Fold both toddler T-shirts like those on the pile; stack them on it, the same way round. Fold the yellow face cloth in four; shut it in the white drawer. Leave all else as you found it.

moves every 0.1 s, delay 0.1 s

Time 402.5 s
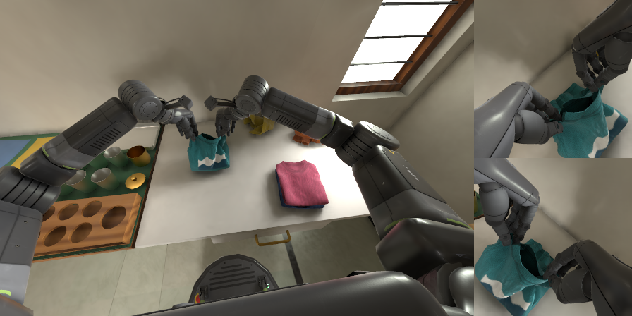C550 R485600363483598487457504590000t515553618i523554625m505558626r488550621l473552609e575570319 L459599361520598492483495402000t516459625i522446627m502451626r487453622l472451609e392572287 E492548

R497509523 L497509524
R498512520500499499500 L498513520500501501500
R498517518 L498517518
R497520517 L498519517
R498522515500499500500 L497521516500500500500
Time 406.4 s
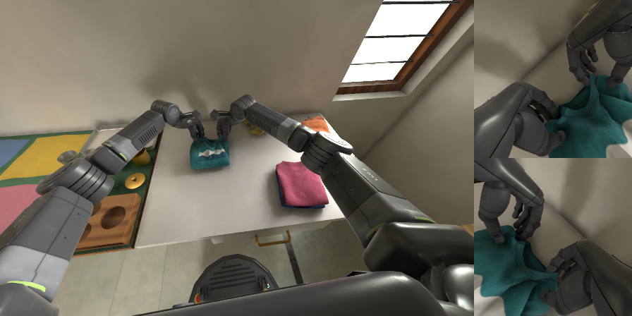C550 R482628387487598483453509588034t515521624i521571625m504570625r488569622l472569609e557578319 L456628385517598488479491403032t515477624i521429625m504430625r487431622l472431609e410579295 E492548

Rt500505500l500502500 Li500503500
Rt500509499i500499500r500497500l500497500 Li500502500m500501500
Rt501513497i500497499m500498499
Rt499500500i501500500m500499500r500501500l500501500
Rt500496501r500502500
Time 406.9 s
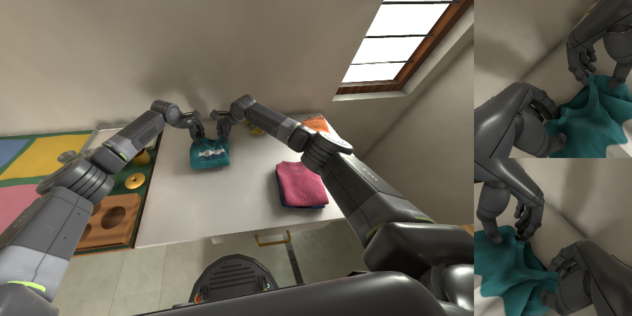C550 R482628387487598483453509588023t516531623i521568625m504569625r487567621l472569609e557578319 L456628385517598488479491403030t515476624i521431625m504431625r488430622l472428609e410579295 E492548

Ri500501501m500501501
hold
Rt500499500
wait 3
R500499502502500500500 L500499502502500500500
R499500506503500500500 L500499505504500500500
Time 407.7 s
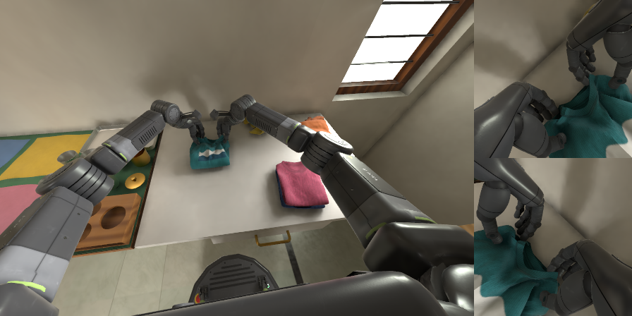C550 R482628388487598484453508588030t515525624i521569626m504569625r487570621l472572609e557578319 L456628385517598488479492402030t515476624i521431625m504431625r488430622l472428609e410579295 E492548

R498501511505500501500 L500500509506500500500
R497500515507500502500 L500501513507500500500
R496501517507500502500 L499502516507500500500
R496501519507500502500 L498501518507500500500
R496502521507500502500 L498501520507500500500
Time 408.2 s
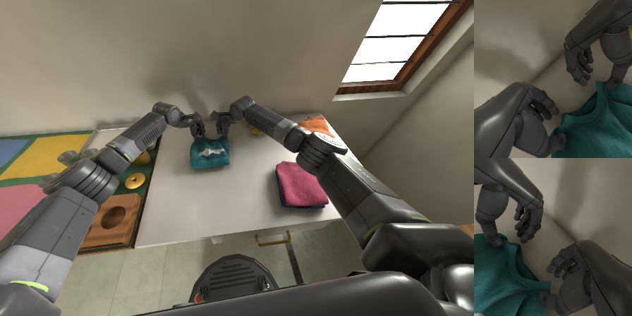C550 R480629396484599494453498588030t515525624i521569626m504569625r487570621l472572609e552578319 L455629393517599499479502402030t515476625i521431625m504431625r488430622l472428609e413580296 E492548

R496502521507500502500 L498502522507500501500
R497502519506500502500 L499502520506500501500
R499501515506501501500 L499501516506499500500
R500499509505501501500 L499499509505499500500
R500496503504500501500 L499497504504500500500
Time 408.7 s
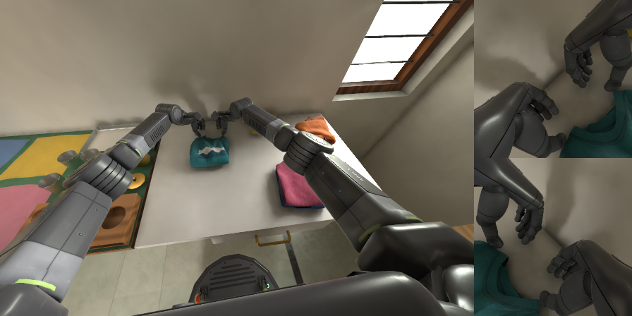C550 R479630405482598504453488588030t515525624i521569626m504569625r487570621l472572609e544578318 L454630402517598509480512403030t515476625i521431625m504431625r488430622l472428609e421580299 E492548

R501491500 L499491500
R502486499e505492503 L499485498
R503479499 L498479498
R504476499 L497476498
R503477499 L498477498
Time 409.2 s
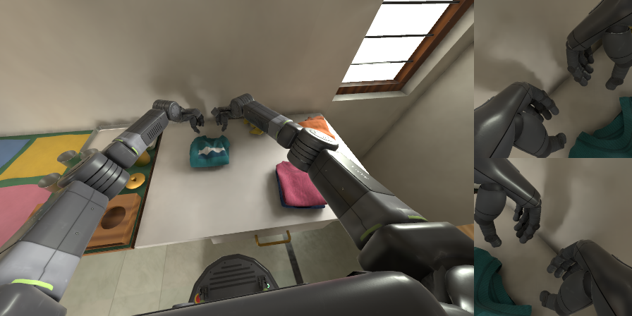C550 R480623406481598506453486587030t515525624i521569626m504569625r487570621l472572609e548575320 L453623403516598510479514403030t515476625i521431625m504431625r488430622l472428609e418577299 E492548

R502482498 L499482498
R502489498 L499490498
hold
hold
hold
R500499494498501499500t500495500i500505500m500505500r500505500l500505500 L501498494498499500500t500505500i500494500m500494500r500495500l500495500
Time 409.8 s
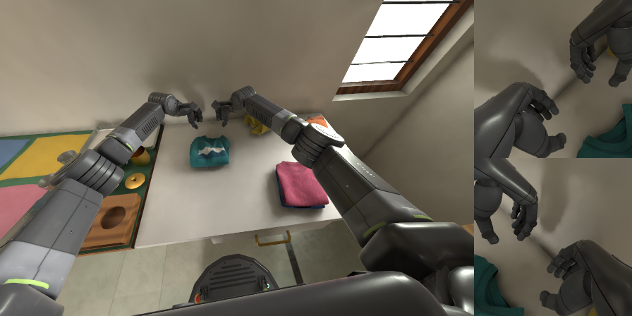C550 R480619406481598505453486587030t515525624i521569626m504569625r487570621l472572609e550573320 L453619403516598510479514403030t515476625i521431625m504431625r488430622l472428609e416576299 E492548

R500499489495502498500t500489500i500511500m500511500r500511500l500510500 L502499489495498501500t500511500i500489500m500489500r500489500l501492500e497495500
R499500484492503497500t500486500i500513500m500513500r500513500l501510500 L502500484492497501500t500513500i500487500m500487500r500487500l501489500
R498501481490503496500r500510500 L503501482489497501500
R498503481489503495500l500505500 L503504483487496501500
R498504483489504495500t500498500 L504505485487496501500l500497500
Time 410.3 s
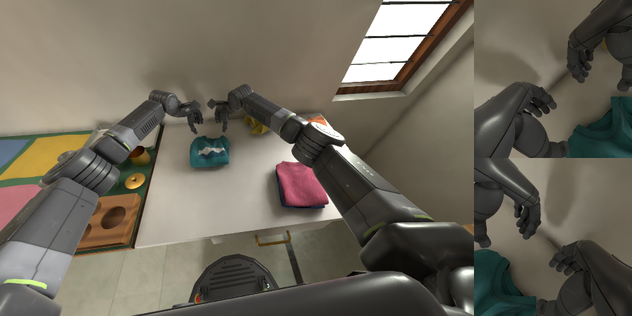C550 R480620399487599493457501590057t515511624i521583626m504583625r487583622l473584609e549572321 L454620396515599497484499401056t515489625i521417625m504417625r487416622l473417609e415574299 E492548

R499506487489504496500 L503506488489497502500
R499509490491503497500 L503508491491498501500
R499512492495501498500 L503512492
R500516493 L503516493498499500500
R501518495 L502518495
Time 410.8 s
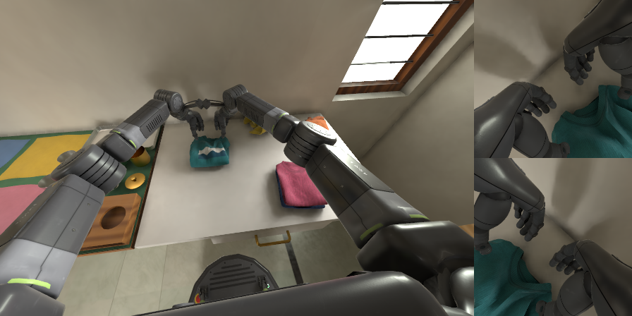C550 R479626393491598481461514591058t515510624i521583626m504583625r487584622l472586609e544572320 L455626391514598484488486402057t515489625i521417625m504417625r487416622l473414609e418574300 E492548

R501518497 L501517498
R501514498 L501515499
R500510498 L501510499
R500504499
L500501498
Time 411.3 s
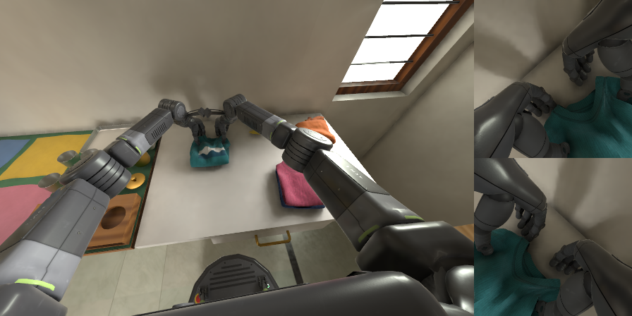C550 R479632393491598481461514591058t515510624i521583626m504583625r487584622l472586609e543575319 L455632391514598484488486402057t515490625i521417625m504417625r487416622l473414609e420577300 E492548

hold
hold
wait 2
R501501498504500502500 L500501498505500500500
R501502497508500503500 L500502498509500499500
R502503497507500503500 L500502497508500499500
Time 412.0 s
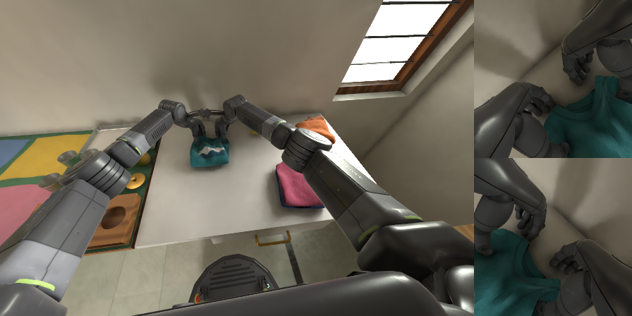C550 R479633393490598485461510591058t515510624i521583626m504583625r487584622l472586609e547577319 L455633391514598488488490401057t515490625i521417625m504417625r487416622l473414609e416580298 E492548

hold
hold
Rt500501500
Rm500501500
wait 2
R502500497t500506500i500496500m500495500r500495500l500496500 L500500497499500500500t500495500i500505500m500505500r500505500l500506500
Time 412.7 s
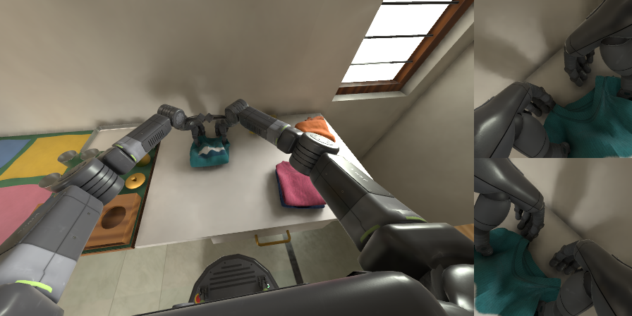C550 R479633393488599489460505592058t515510624i521583626m504583625r487584622l472586609e549578319 L455633391515599493488495401058t515490624i521417625m504417625r487416622l473414609e415581297 E492548

R502500495499500499500 L500500495
R503500495498500499500i500496500r500495500l500496500 L500500495498500500500t500495500i500505500m500505500r500505500
R502500496t500504500i500495500m500495500r500495500l500496500 L500501495t500496500i500505500m500505500r500505500l500505500
R502500497498500499500t500504500i500495500m500495500r500495500 L500500496498500501500t499496500i500505500m500505500r500505500l500506500
R502500496498500499500t500504500i500494499r500495500l500496500 L500500496498500501500t499496500i500505500m500505500r500505500
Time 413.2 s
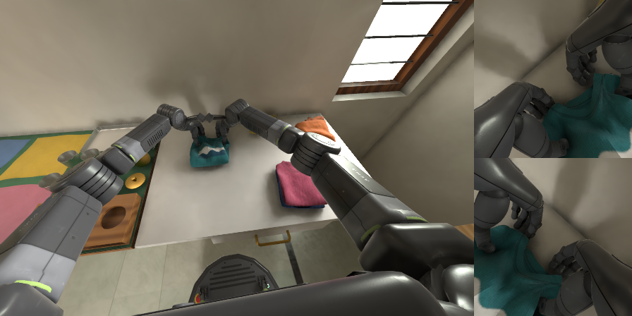C550 R480633392489598487461508592045t515516624i521576626m504576625r487576622l472579610e550578319 L455633389515598490488492401044t516483624i521424625m504425625r488424622l473423609e414581297 E492548

R502500496498500499500t500504500i500494499m500495500r500495500l500496500 L501500496498500500500t499496500i500505500m500505500r500505500l500505500
R502500496498501499500t499504500i500494500m500496500r500495500 L501500496498500500500t499496500i500505500m500505500r500505500l500505500
R502500496497500499500t499504500m500496500r500495500l500496500 L500500496497500500500t500496500i500505500m500505500r500505500l500505500
R501500496497500499500t499504500i500496500m500496500r500495500l500496500 L500500496497500501500t500496500i500505500m500505500r500505500l500505500
R501500497497500499500t500504500i500495500m500496501r500495500l500496500 L500500497497500501500t500496500i500505500m500505500r500505500l500505500
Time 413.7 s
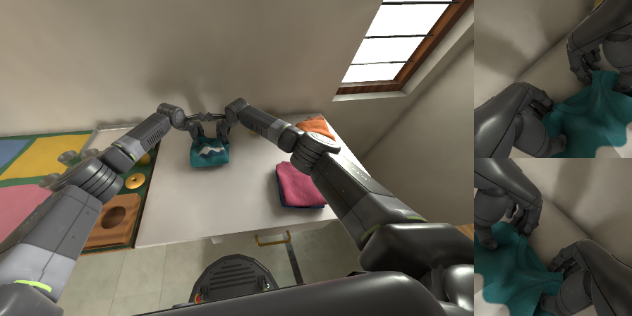C550 R480633390490598483461512591033t515522624i521569626m504570625r487569622l472574610e549578319 L455633387514598486488487401030t516477624i521432625m504432625r488431622l473431609e415580297 E492548

R502500497497500499500t500504500i500494500m500496501r500495500l501495500 L500500496t499496500i500505500m500505500r500505500l500505500
R502500496497500499500t500504500m500496501r500495500l501495500 L500500496497500500500t499496500i500506500m500504500r500505500l500505500
R502500496497500499500t500505500i500494500m500496500r500495500l500495500 L500500496497500500500t499496500i500506500m500505500r500505500l500505500
R501500496497500499500t500505500i500494500m500495500r500495500l500495500 L500500497497500500500t500496500i500506500m500504500r500505500l500505500
R501500497497500498500t500505500i500494500m500495500r500495500l500495500 L500500497497500501500t500495500i500506500m500504500r500505500l500505500
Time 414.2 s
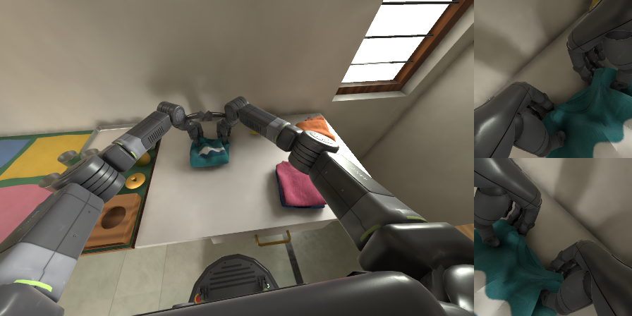C550 R481633389492597478461517591019t515528624i521561626m504563625r487561622l472566610e548577319 L454633386514597481488483402017t515472624i521439626m504439625r488439622l472439609e416579298 E492548

R501500496497500498500t500505500i500494500r500495500l500494500 L500500496497500501500t500495500i500507499m500505500r500505500l500505500
R502500496497500499500t500505500i500493500m500496501r500495500l500494500 L501500496497500500500t499495500i500507499r500505500l500505500
R502500496497500499500t500505500i500493499m500496500r500495500l500494500 L500500496496500500500t499494500i500507499m500505500r500505500l500505500
R502500497497500499500t499506500i500492499m500495500r500495500l500494500 L500500497496500501500t499494500i500506500m500505500r500505500l500505500
R501500497498500499500t499507500i500492498m500495500r500494500l500494500 Lt500492499i500507499m500505500r500506500l500505500
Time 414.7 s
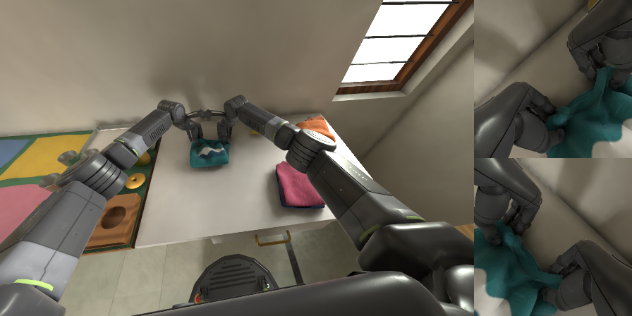C550 R481633388494596473462523589009t516532625i521554626m504557625r487554622l472558610e546576319 L454633385513596475489476403008t515468625i521445627m504444626r487446622l472446609e418578299 E492548

R501500498499500499500t499508499m500495500r500494500l500494500 L500500498t500497499i500508498m500506500r500506500l500505500
Rt500504499i500496499m500494500r500495500l500494500 Li499505499m500507499r500505500
Ri499497499m500494499l501495499 Li499504499m500507499
Rm500493499 Lt501478494i498511496m501505497
Rt500514497i499493498m500496498 Lt504462484i498519491m501508494
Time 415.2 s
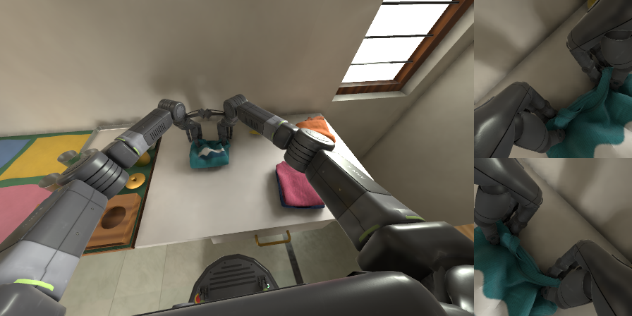C550 R482633387495596472462524589006t516531626i521552626m504552626r487547622l473549609e545576319 L454633384512596474489476404004t515469625i521449626m504450626r487453622l472451609e418578299 E492548

Rt502531489i498484494m501493496 Lt506451473i497526486m501511492
Rt505545478i497476489m501489493 Li497527486
Rt506548472i498473486m501486492 Lt506455474
hold
R500496499t506547473 L500497499
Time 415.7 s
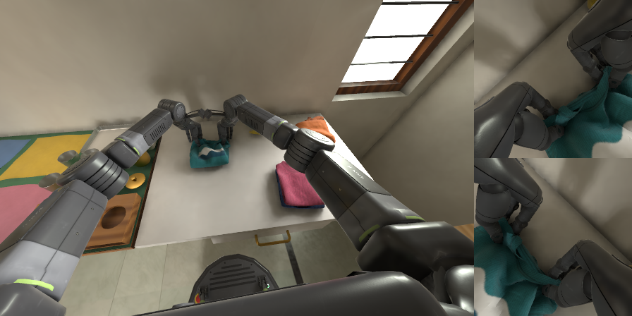C550 R482633387495596472462524589002t516535625i521551626m506553626r487547622l473549609e545576319 L454633384512596474489476404001t517464625i522447626m509449626r487453622l472451609e418578300 E492548

R500492498i497473486 L500492498
R501485497e507492503 L500486496e493493500
R501479495 L501479494e490490500
R502474492 L501475492501501499500
R502475490502499501500 L502474491502501499500
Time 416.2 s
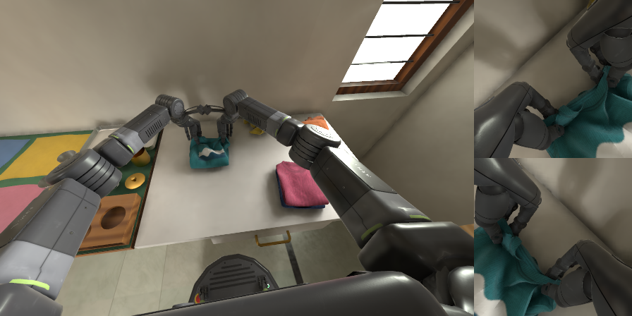C550 R482626385495596472462524589002t517535625i521551626m507553626r487547622l473549609e549572320 L455626382513596475488476404001t517463625i522447626m509448626r487453622l472451609e414574298 E492548

R502475490503499502500 L501476490503501500500
R502476489504499502500 L502476489504501500500
R502477487504499502500 L502477487505502499500
R503478485504498502500 L502477485505502499500
R502480486503498502500 L502480485504501499500
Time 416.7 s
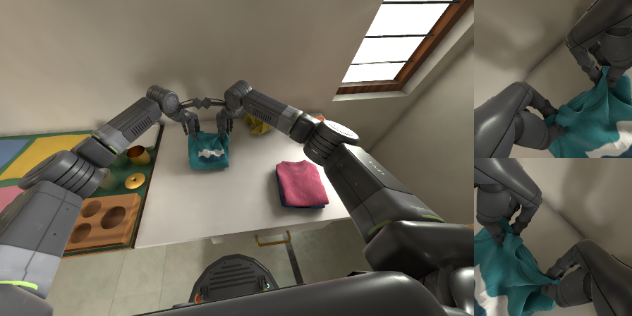C550 R483615380493597479459517590002t517535625i521551626m507553626r487547622l473549609e559571321 L455615377513597482486484402001t517463625i522447626m509448626r487453622l472451609e405573295 E492548

R502484488503499501500 L502485488503501499500
R502491492 L502491492
R501496496
hold
hold
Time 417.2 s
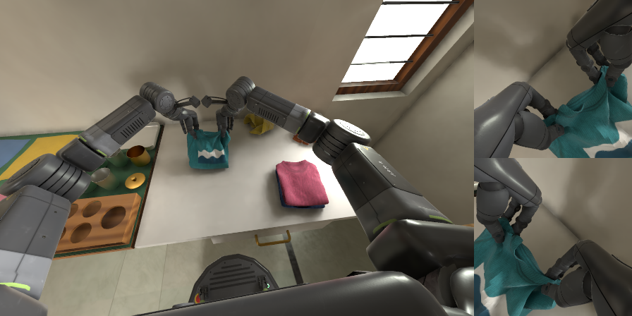C550 R483611377492598481459514590002t517535625i522551626m507553626r487547622l473549609e563570321 L456611374514598484485486402001t517463625i522447626m509448626r487453622l472451609e402573293 E492548

R501499499500499501500 L500498499
hold
R501499499500500500500
hold
hold
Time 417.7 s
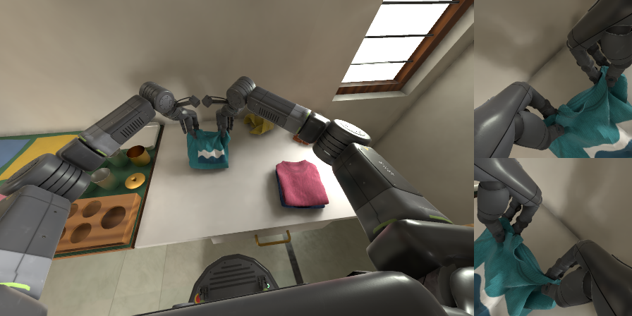C550 R483611377492598481458514590002t517535625i522551626m507553626r487547622l473549609e563570320 L456611374514598484485486402001t517463625i522447626m509448626r487453622l472451609e402573293 E492548

hold
hold
R501495495501500501500 L501495495501500500500
R502491491 L501491491502500500500
R503485486502499501500 L502486486503501500500
R503481482503499501500e515493499 L503482482503501500500
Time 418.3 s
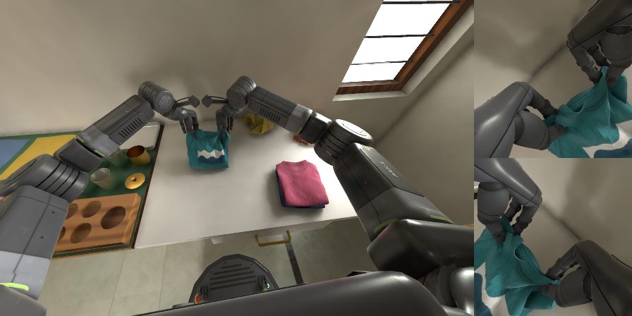C550 R483609375491598482458513590002t517535625i522551626m507553626r487547622l473549609e566570320 L456609372514598486485488402001t517463624i522447626m509448626r487453622l472451609e399572291 E492548

R503479480504499502500 L503479481503501499500
R504479481504499502500 L502478481504501499500
R503479482503499502500 L502479482504501499500e487492492
R503479483503499501500 L503479482503501500500
R503478483503500501500 L503478483503500500500
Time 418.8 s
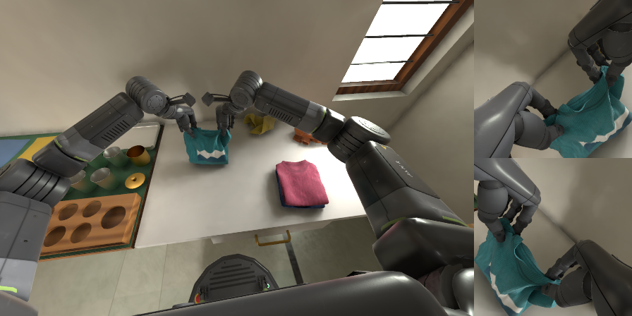C550 R485599367488599488456506590002t516535625i522551626m507553626r487547622l473549609e573567319 L457599364514599492483495402001t517463624i522447627m509448626r487453622l472451609e392569288 E492548

R503478483502500501500 L503478483502500499500
R503477483502500501500 L502477483502500499500
R502477485502500501500 L502478484502500499500
R502481487502500501500 L502481487502500500500
R501486490 L502486490
